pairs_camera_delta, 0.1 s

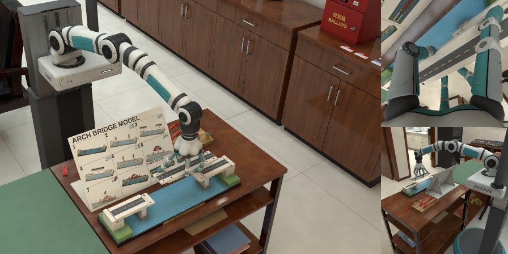R -15 154 1766, -6 81 59, 59 50 -63, 64, tips 0 -40 147, 102 -33 138, 23 33 146, -23 32 146, -102 -34 138. Base. Camera 1310, 5 -81 -58

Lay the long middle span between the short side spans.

position x=-34 y=+37 z=-15 rotation rx=-0.2 ry=+0.2 rz=+0.2 grip=-15 thumb thumb_x=+0 thumb_y=+17 thumb_z=-6 index index_x=-2 index_y=+1 index_z=+2 middle middle_x=-6 middle_y=-12 middle_z=-4 ring ring_x=+7 ring_y=-12 ring_z=-4 little little_x=+2 little_y=+1 little_z=+2 | base forward=+0 left=+0 turn_left=+0.0
